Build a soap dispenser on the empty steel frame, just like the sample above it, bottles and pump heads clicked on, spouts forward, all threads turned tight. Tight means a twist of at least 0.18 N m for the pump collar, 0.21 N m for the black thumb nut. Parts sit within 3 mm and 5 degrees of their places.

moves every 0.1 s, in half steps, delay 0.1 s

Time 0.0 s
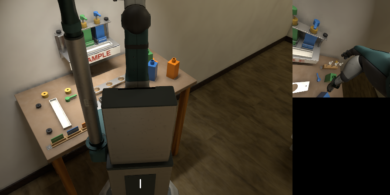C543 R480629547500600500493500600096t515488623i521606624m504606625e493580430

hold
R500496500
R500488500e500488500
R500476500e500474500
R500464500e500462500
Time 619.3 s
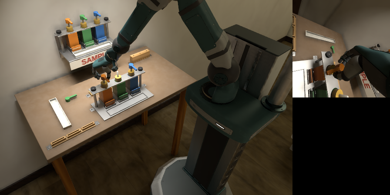C543 R449675475504599515403500524032t516523624i521570625m504569625e527555440

Rt500504500i500496500m500495500
Rt500499500i500496500m500495500
Ri500496500m500495500
Ri500496500m500495500
Ri500496500m500501500
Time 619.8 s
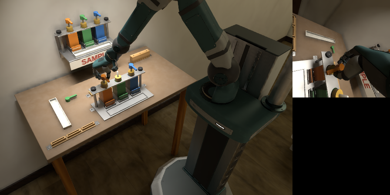C543 R449675475504599515403500524024t515524624i521564625m504563626e527555440

Ri500496500
Ri500496500m500501499
Rt500505499i500499499m500497499
Rt501509498i499496498m500495499
Rt501507499i499497499
R500498500t501506499i499496499
R500492500t501507499i500495499
R500490500t501508498i500494498m500496498
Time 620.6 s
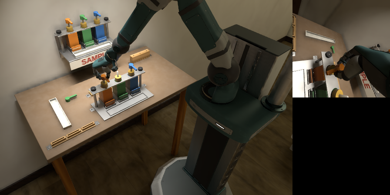C543 R449675475504599515403500524020t515526624i521562625m504562625e527555440

Rt502509498i500493498m500495498
Rt502511498
Ri499493498m500494498
Rt503513497i499492497m500493497
Rt501506499i500496499m500497499
R501496502t500500499i501500500m501500500
Rt500498500i500503500m500503500
Rt500496500i500505500m500505500
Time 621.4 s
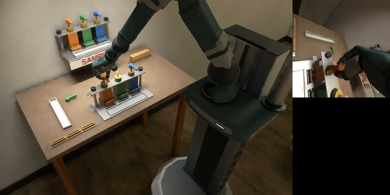C543 R448674475504599515403500524020t514526624i521561625m504562626e527554440

R500486500t501490500i500513500m500513499
R500466500499500498500t501477500i500524500m500522500
R492466505495502492500t501470500i500532500m500528500
R479488511488508484500t501475499i499529499m500531500
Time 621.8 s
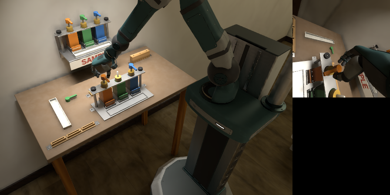C543 R448670476504599515403500524044t514515625i522575626m504575625e529553439

R469508518484510479500t501483498
R467516519483510477500i500509498
R469514518483512477500i500504499
R470514517484512479500
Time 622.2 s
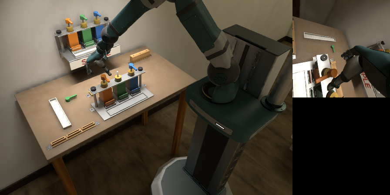C543 R443670478518598503406517529096t515488623i521604625m504605626e524558442

R469514518486512478500
R467516519486512478500
R469516518486512478500
R469514518486512478500
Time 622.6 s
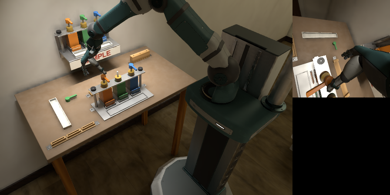C543 R437673482534593490413536534096t515487623i521606624m504606625e514569447

R470518517488510477500
R474526514489510479500
R485538510493508485500
R497548502496504493500
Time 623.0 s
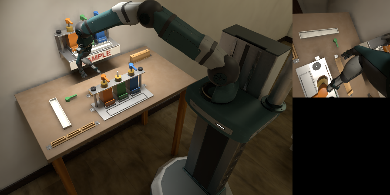C543 R431677485548585477424553536096t515487623i521606624m504606625e504586453

R510548496
R516538492
R516528492
R511522495
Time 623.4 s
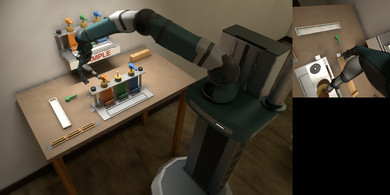C543 R432687484551582475426557537096t515487623i521606624m504606625e502592454

R505522497
R502522499
R502522499t500502501
R503524498
